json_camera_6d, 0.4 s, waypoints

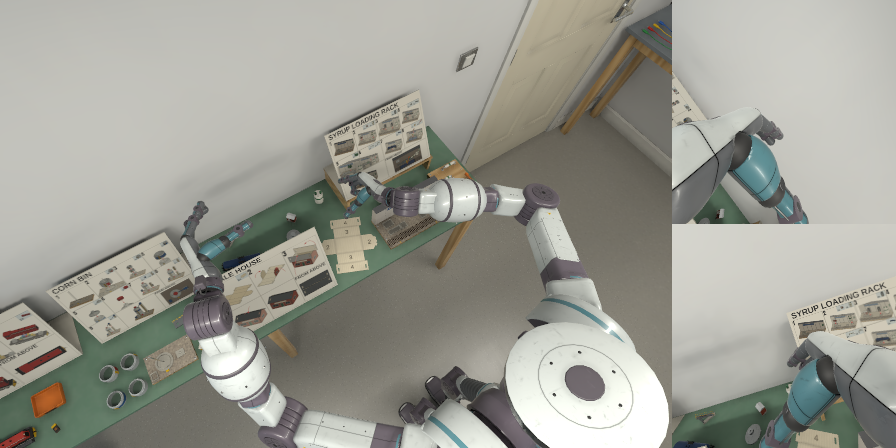R 31 -98 1421, -73 37 58, -14 -90 41, 83, tips 21 -14 152, 22 126 154, 8 54 93. L -279 -16 983, 45 -77 46, 88 31 -35, 119, tips 21 14 152, 30 -130 154, 6 -130 154. Base. Camera 2392, -4 -43 -90
{"right": {"position": [0.031, -0.098, 1.421], "rotation": [-0.673, -0.218, -0.707, -0.136, -0.903, 0.408], "gripper": 0.083, "thumb": [0.021, -0.014, 0.152], "index": [0.022, 0.126, 0.154], "middle": [0.008, 0.054, 0.093]}, "left": {"position": [-0.279, -0.016, 0.983], "rotation": [-0.125, -0.564, -0.816, 0.885, 0.309, -0.349], "gripper": 0.119, "thumb": [0.021, 0.014, 0.152], "index": [0.030, -0.130, 0.154], "middle": [0.006, -0.130, 0.154]}, "base": [0.000, 0.000, 0.000]}

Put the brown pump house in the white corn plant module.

{"right": {"position": [0.015, -0.097, 1.432], "rotation": [-0.699, -0.137, -0.702, -0.237, -0.882, 0.408], "gripper": 0.084, "thumb": [0.021, -0.014, 0.152], "index": [0.022, 0.130, 0.153], "middle": [0.008, 0.054, 0.093]}, "left": {"position": [-0.279, -0.016, 0.982], "rotation": [-0.124, -0.562, -0.817, 0.885, 0.310, -0.348], "gripper": 0.119, "thumb": [0.021, 0.013, 0.152], "index": [0.030, -0.130, 0.154], "middle": [0.006, -0.130, 0.154]}, "base": [0.000, 0.000, 0.000]}
